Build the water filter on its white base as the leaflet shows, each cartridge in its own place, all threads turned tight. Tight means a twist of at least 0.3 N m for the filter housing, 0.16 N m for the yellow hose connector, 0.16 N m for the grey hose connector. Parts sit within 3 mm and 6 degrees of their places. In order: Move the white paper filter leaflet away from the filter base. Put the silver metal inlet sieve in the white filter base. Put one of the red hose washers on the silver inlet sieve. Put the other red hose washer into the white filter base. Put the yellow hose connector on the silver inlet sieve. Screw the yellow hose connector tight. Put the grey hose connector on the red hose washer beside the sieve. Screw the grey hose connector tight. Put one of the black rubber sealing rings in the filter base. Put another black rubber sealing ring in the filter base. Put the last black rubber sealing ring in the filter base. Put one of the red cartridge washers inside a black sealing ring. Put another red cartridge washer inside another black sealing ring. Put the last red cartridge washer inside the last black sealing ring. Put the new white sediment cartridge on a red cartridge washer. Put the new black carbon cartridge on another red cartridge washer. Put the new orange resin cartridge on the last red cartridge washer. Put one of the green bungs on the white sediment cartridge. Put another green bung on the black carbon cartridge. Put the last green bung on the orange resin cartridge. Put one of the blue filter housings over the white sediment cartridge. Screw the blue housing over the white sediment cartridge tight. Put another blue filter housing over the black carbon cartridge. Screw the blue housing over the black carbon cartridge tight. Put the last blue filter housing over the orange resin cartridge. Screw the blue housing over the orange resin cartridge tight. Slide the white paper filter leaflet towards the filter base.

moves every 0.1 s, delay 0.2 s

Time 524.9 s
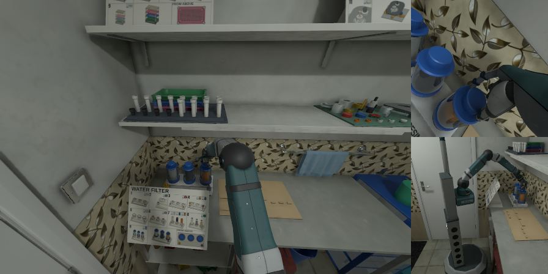C530 R503663432500600500482500598016t495525624i536569626m506545569e526566329

Rt515504500i489494498
Rt515505499i488494498
Rt516507499i489492498
Rt514508498i490491498
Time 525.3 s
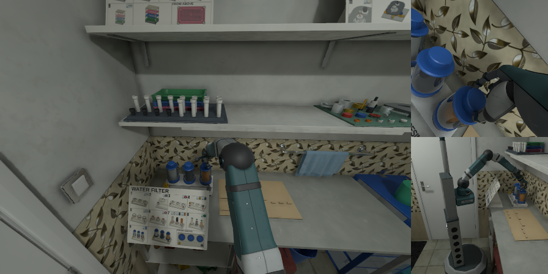C530 R503663432500600500482500598025t502520625i527574626m506545569e526566329

Rt512510498
Rt506499500i496500500
Rt503497500i498503500
Rt501496500i499503500
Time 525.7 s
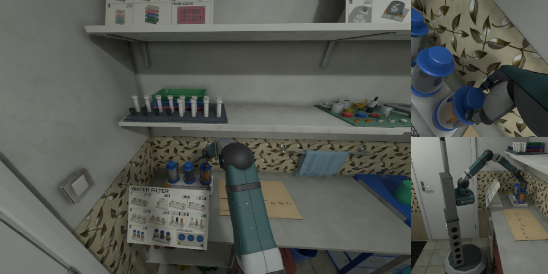C530 R503663432500600500482500598029t515517624i514576626m506545569e526566329

Rt494497500i506502500
Rt484501500i515498500
Rt478507500i521493500
Rt481510499i518491500
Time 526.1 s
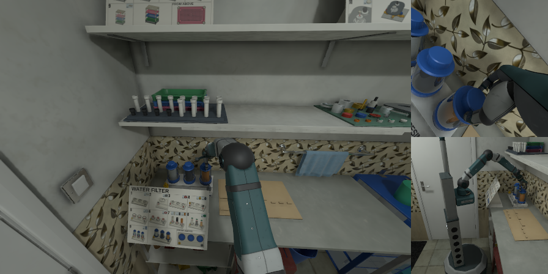C530 R503663432500600500482500598034t513513625i517580626m506545569e526566329

Rt491510499i508491500
Rt501511500i500490499
Rt507511501i495489499
Rt509508501i494491498
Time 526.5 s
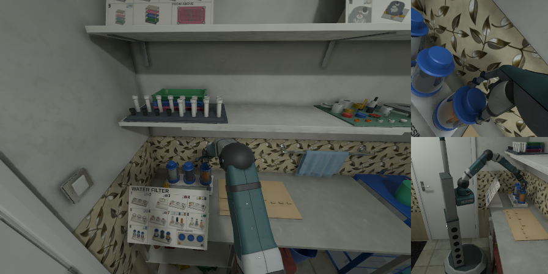C530 R503663432500600500482500598021t492521624i537571626m506545569e526566329

Rt509506501
Rt509505500i492493498
Rt512504500i491494498
Rt513504499i489495498
